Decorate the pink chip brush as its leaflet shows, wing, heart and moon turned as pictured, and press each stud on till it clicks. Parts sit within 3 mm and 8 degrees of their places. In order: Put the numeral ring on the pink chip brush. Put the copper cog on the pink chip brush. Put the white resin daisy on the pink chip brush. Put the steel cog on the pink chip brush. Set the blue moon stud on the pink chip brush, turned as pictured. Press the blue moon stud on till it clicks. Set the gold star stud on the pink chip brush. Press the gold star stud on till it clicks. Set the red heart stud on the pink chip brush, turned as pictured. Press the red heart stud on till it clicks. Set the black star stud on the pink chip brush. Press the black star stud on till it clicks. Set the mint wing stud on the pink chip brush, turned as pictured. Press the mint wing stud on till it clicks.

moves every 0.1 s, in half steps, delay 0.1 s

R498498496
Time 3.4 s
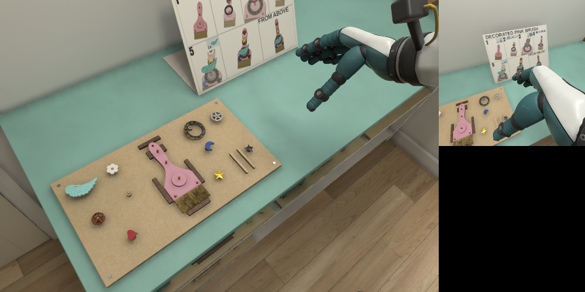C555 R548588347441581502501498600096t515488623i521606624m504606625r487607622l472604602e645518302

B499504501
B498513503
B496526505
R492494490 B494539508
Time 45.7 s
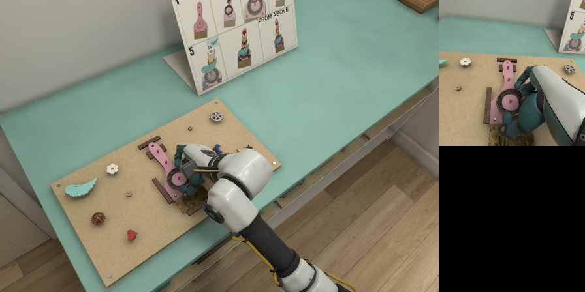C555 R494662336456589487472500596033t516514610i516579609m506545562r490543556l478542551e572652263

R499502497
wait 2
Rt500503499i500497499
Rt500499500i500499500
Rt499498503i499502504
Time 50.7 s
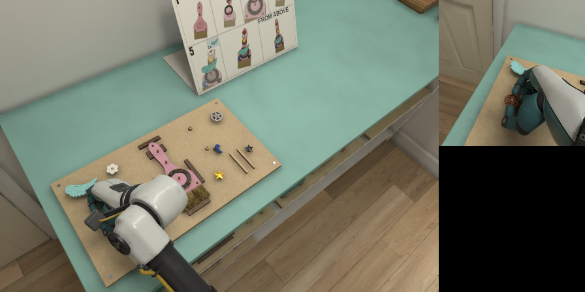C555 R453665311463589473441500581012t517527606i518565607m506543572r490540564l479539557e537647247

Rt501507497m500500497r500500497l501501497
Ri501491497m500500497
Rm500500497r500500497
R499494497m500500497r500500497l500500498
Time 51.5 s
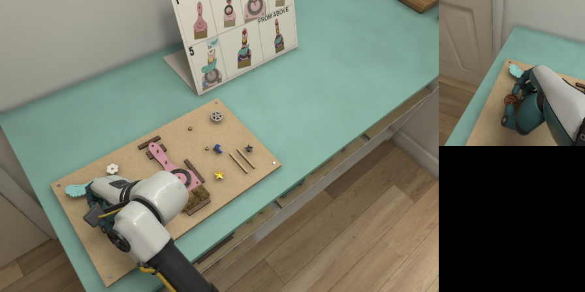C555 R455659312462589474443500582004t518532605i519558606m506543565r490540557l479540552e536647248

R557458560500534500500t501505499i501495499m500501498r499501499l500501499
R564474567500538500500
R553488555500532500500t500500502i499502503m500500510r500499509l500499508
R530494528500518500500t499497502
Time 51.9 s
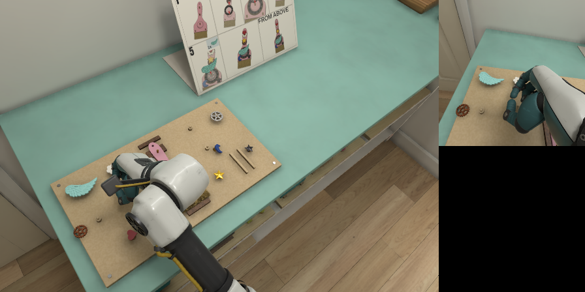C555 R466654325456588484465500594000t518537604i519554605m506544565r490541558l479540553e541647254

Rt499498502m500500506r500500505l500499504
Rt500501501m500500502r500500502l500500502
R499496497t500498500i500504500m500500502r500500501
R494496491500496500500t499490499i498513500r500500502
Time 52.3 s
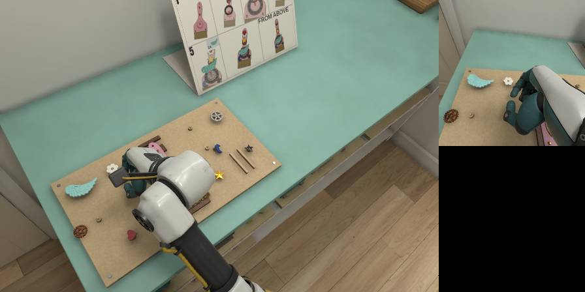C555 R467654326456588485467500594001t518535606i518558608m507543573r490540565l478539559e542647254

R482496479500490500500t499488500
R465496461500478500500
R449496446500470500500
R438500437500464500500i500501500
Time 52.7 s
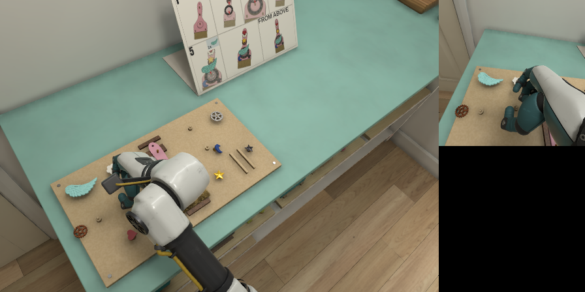C555 R461654320459589479455500589018t517524606i517570608m507543575r490540566l478539560e538646252

R433502434500460500500
R435512435502460501500
R440520438502464501500
R458530454500474500500
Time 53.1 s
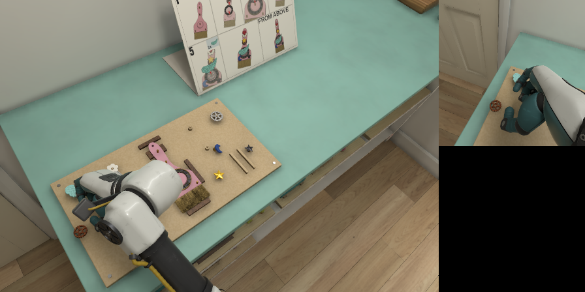C555 R449656308465589470435500576019t517523606i517571608m507543575r490540566l478539560e533644249

R477534473500486500500
R494526491
R500512496500498500500
hold
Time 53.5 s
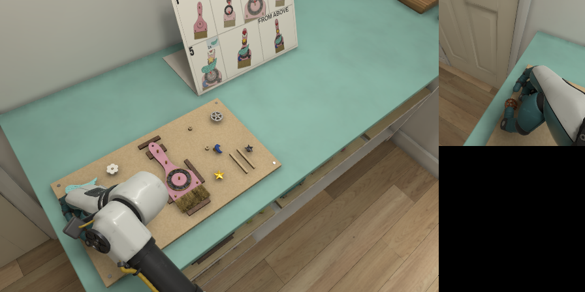C555 R445662304468589467428500569019t517523606i517571608m507543575r490540566l478539560e531643247

hold
R501508498
R500518500502502501500
R501524498
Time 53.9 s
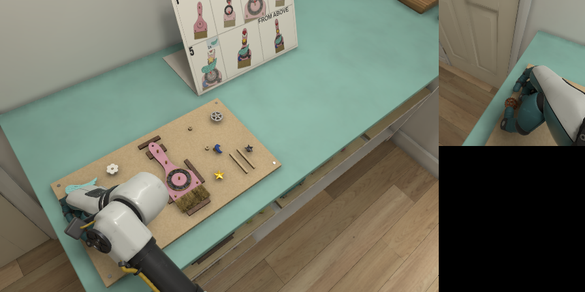C555 R445664304468589467428500569019t517523606i517571608m507543575r490540566l478539560e531643247

R501518498
R499510497
hold
hold
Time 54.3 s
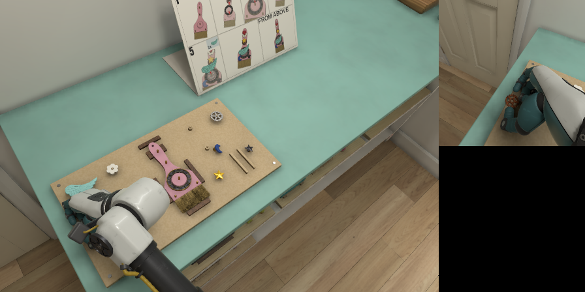C555 R445667304468589468428499570019t517523606i517571608m507543575r490540565l478539560e532644246

R501500498t501506500i501494500
Rt501512500i502488500
hold
Ri500495500
Rt500497498i500497497m500500499
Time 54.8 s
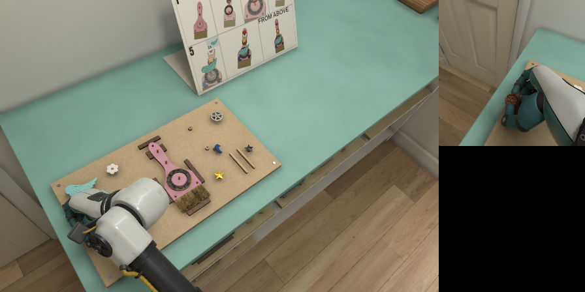C555 R445667304468589468428499570010t517529608i518565610m507543575r490540566l478539560e532644246

Rt500499497i501495496m500500497r500500498l501500498
Rt500502496i501493495r500500497
Ri501495498m500500497r500500497l501500497
Rt500506498i501494498m500500497r500500497
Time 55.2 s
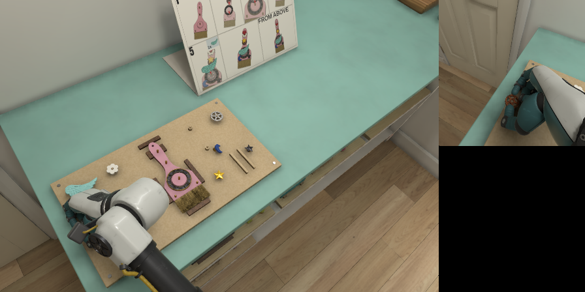C555 R445667304468589468428499569011t518527606i518563607m507543572r490540563l479539558e532644246

Rm500500497r500500497l501500497
Rm500500497r500500497
Rt499503498i500494498m500500497r500500497l500500498
R499490497t499501499i500496499m500500497r500501498l500500498
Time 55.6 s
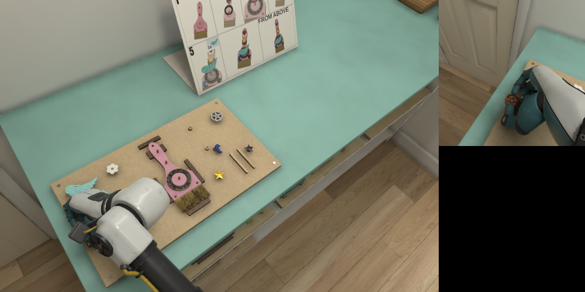C555 R445667304468589467428499570010t518528607i518564608m507543569r490540560l479539555e532644246

R501474498m500501498l500501499
R508454505500504500500r499502500
R522440521500512500500i501496498l500501500
R539442536500522500500m500500501
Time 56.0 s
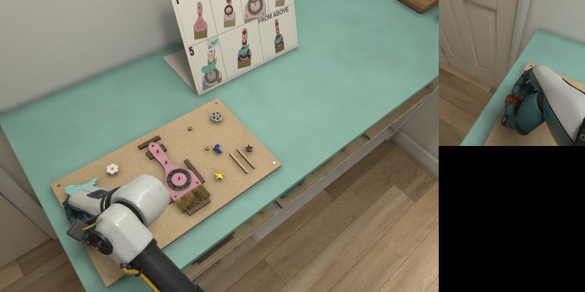C555 R446663304467589468429500570011t518528607i517564609m507544566r490541559l479540553e531644247

R552456549500530500500
R559472556498536499500
R561482560500538500500
R561488560500538500500
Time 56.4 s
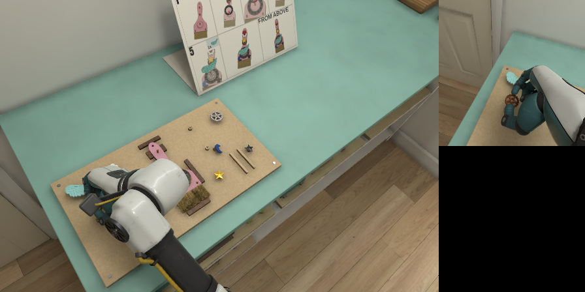C555 R457654316461589475447500585011t518528607i518564608m507544567r490542559l479541554e537646252

R560494559500536500500
R561496560501536498500
R561498560501536498500
R560502559500538500500
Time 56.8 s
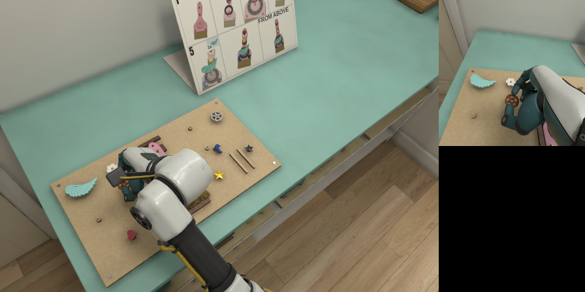C555 R469653329456589486470500595011t518528607i518564608m507544567r490542559l479541554e544647257

R560504559500538500500
R557508555500536500500
R554514553501534498500
R541522540500528500500
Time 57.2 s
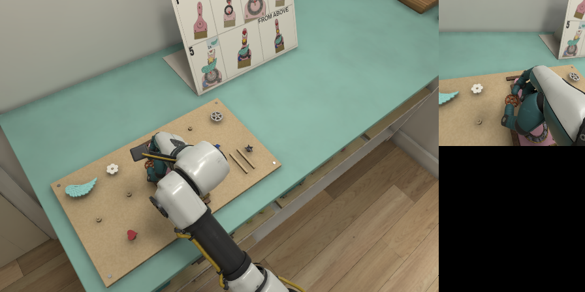C555 R481655342454589498496501600011t518528607i518564608m507544567r490542559l479541554e550648261

R526526523500516500500
R514522509501508498500
R504510500
R499500497
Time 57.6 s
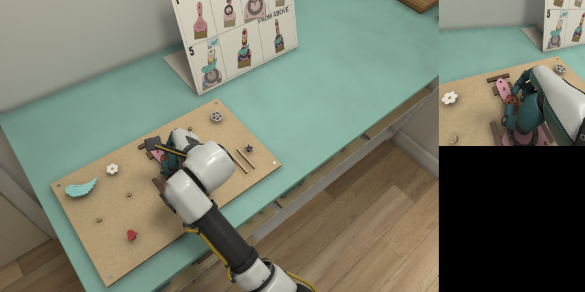C555 R486661347454589503507500600011t518528607i518564608m507544567r490542559l479541554e552649261

hold
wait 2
R499500497
R499502497
R499504497
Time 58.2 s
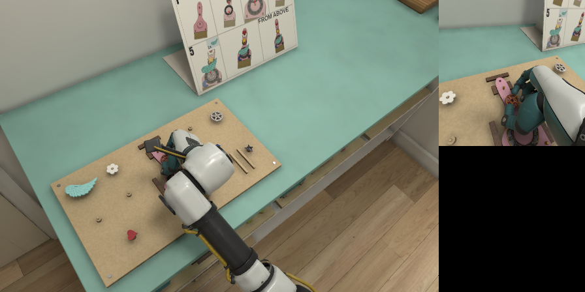C555 R485661347454589503507500600011t518528607i518564608m507544567r490542559l479541554e552649261

R499504497
R499504497
R499504497
R499504497
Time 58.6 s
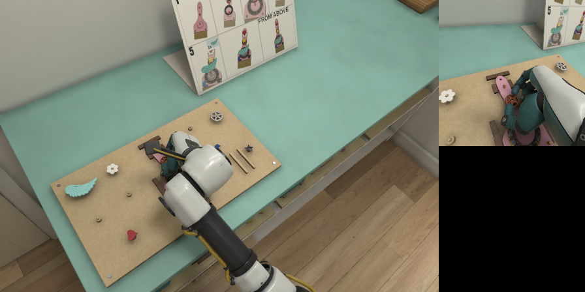C555 R485663347454589503507500600011t518528607i518564608m507544567r490542559l479541554e552649261

R499504497
R501504498
R501504498
hold
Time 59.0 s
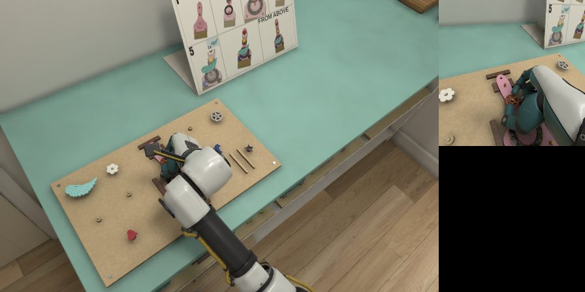C555 R485664347454589503507500600011t518528607i518564608m507544567r490542559l479541554e552649260

hold
hold
Rt499501499i500498499
Rt500499500i500499500
Rt500498500i500502500
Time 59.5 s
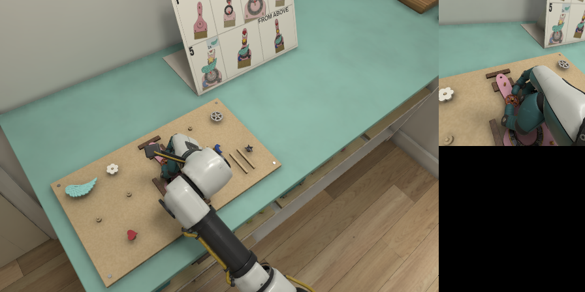C555 R485665347454589503507500600011t518528607i518564608m507544567r490542559l479541554e552649260

Rt500495500i500505500
Rt500497500i500506500m500500501r500500501l500500501
Ri499504500m500499504r500500502
Rm500500505r500501503l500500503
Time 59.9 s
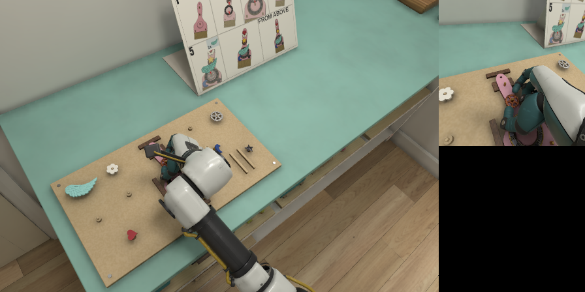C555 R485665347454589503507500600018t518524607i518569608m507544568r490542560l478541554e552649260

Rm500500505r500501503
Rm500500504r500500502
Rr500500502l500500502
hold
Rr500500502
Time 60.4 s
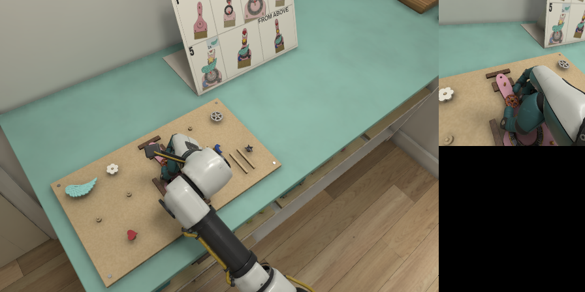C555 R485665347454589503507500600017t518524607i517569608m507543574r490542564l478541558e552649260

Rr500499501l501499501
R499494497t499498500i500502500r500499501
R499480497
R493462496500502500500r500499501l500499501
R468448491502510501500
R439446485501518503500
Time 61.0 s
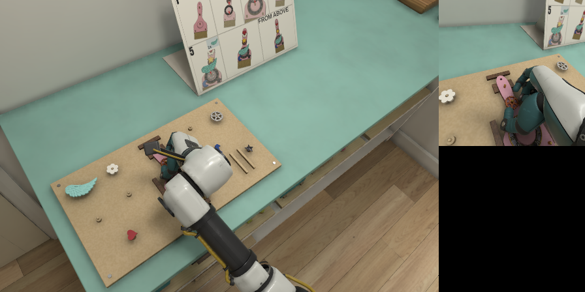C555 R484661347454589503508500600020t517522607i517571608m507543574r490541565l478539559e549648261

R411462479501526503500
R399480476500530500500
R397500475500532500500
R406510476502530501500
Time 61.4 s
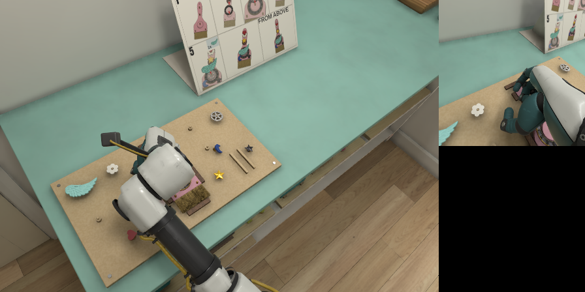C555 R466655344455589512526501597020t517522607i517571608m507543574r490541566l478539560e529638255

R437522484502520501500
R466526490502510501500
R489520495
hold
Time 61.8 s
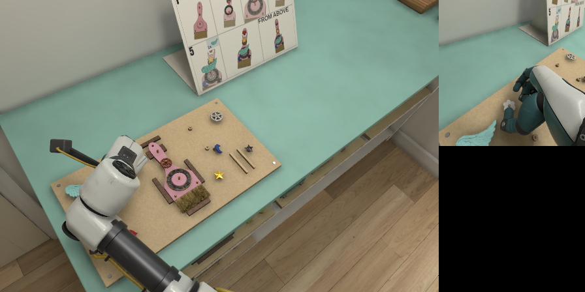C555 R455660341457588518538500592020t517522607i517571608m507543574r490541566l478539560e523633254

hold
R502506497
R504516498
R504522498
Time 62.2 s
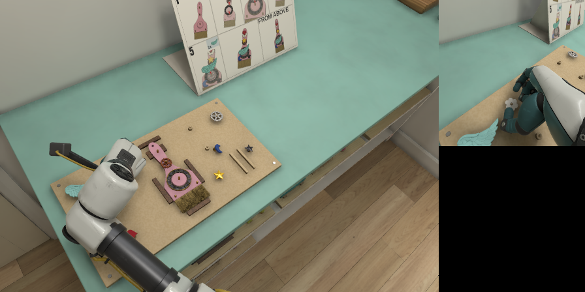C555 R455661341456588518538500593020t517522607i517571608m507543574r490541566l478539560e523634253

R503520499
hold
hold
R500496496
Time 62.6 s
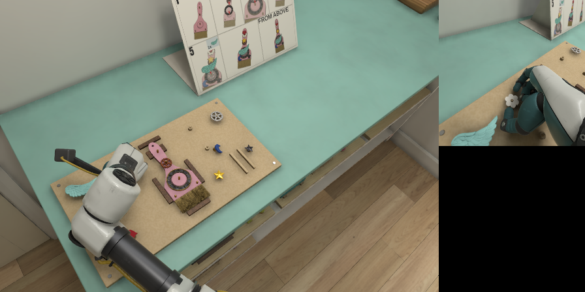C555 R455665342456588518538500593020t517522607i517571608m507543574r490541566l478539560e524634254

Rt501512500i501488500
hold
Ri502489499
Rt500501499i501498498
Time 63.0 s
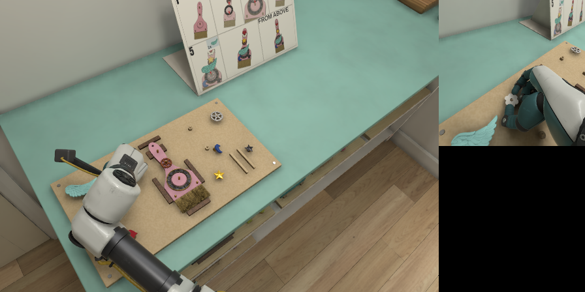C555 R455665341456588518538500593011t517528608i517564610m507543574r490541566l478539560e524634253

Rt500500497i501495496m500500499r500500499l501501499
Rt500503496i501492495m500500497r500500497l501501497
Rt500505496
Rt501507497i502491497m500500497r500500497l501500497
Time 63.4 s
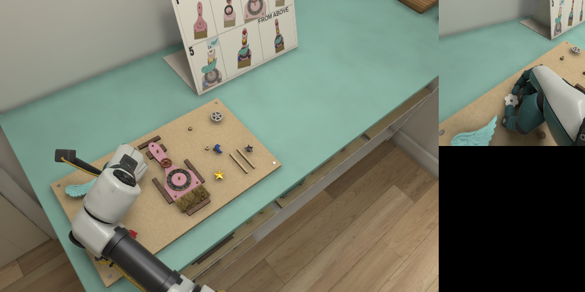C555 R455665341456588518538500593011t517527607i518564608m507544571r490541563l479540557e524634253

Rm500500497r500500497l501500498
Rm500500497l501500498
Ri501490496m500500497r500500497l500500498
R499494497
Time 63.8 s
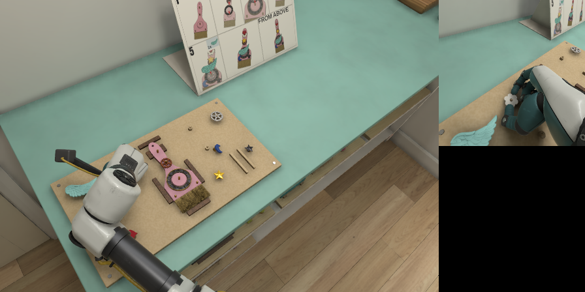C555 R455665341456588518538500593011t518528607i518564609m507544568r490541560l479540555e524635253

R501480498m500500497r500501497l500500498
R504464500
R523450512
R547450523m500501498r500501498l500501498
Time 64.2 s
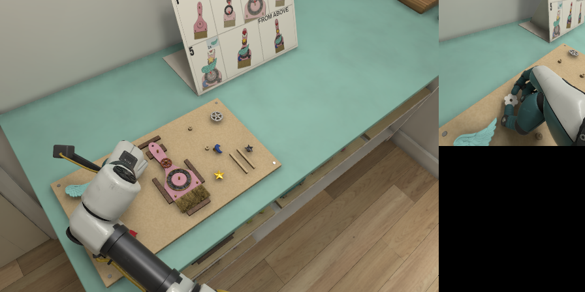C555 R457660342456588518538500593011t518528607i518564609m507544565r490541558l479540553e524634254

R569464537501502498500
R582482542
R584500544500502500500
R577510539500502500500
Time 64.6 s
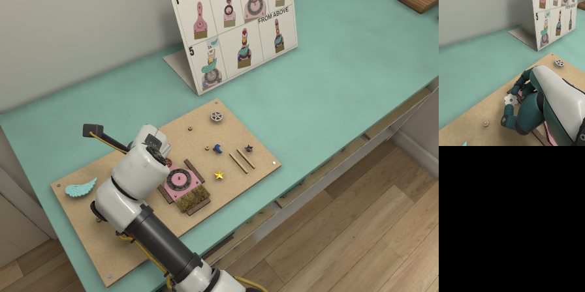C555 R472656351457588519539500592012t518528607i518564609m507545564r490542556l478541551e533639260

R552520526
R527524513501502498500
R509516501
hold
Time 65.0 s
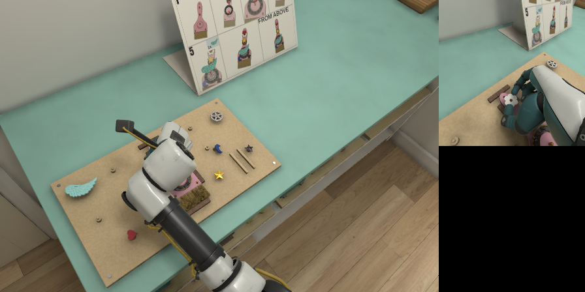C555 R479660355457588519540500592012t518528607i518564609m507545564r490542556l478541551e538641262

hold
R501496498
R501498498
R502502497
R502504497
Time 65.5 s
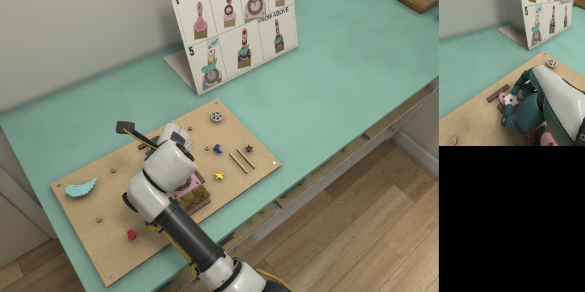C555 R479661355457588519540499592012t518528607i518564609m507545564r490542556l478541551e538641262

R502504497
R502504497
R502506497
R502506497
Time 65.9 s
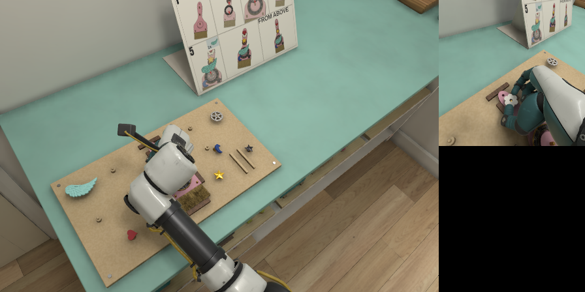C555 R480663355457588519540499592012t518528607i518564609m507545564r490542556l478541551e539642261

R501504498
R501504498
R501504498
hold
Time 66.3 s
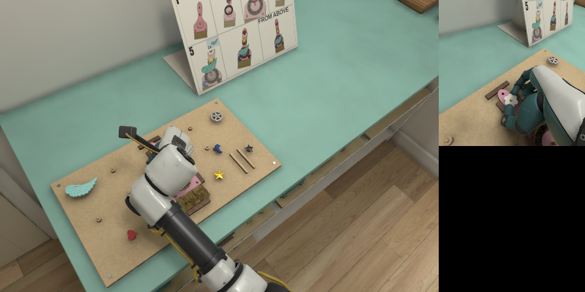C555 R480665355458588519540499592012t518528607i518564609m507545564r490542556l478541551e539643261

Rt499507496i502490495m500501499r499501500l500501500
hold
R499496497
hold
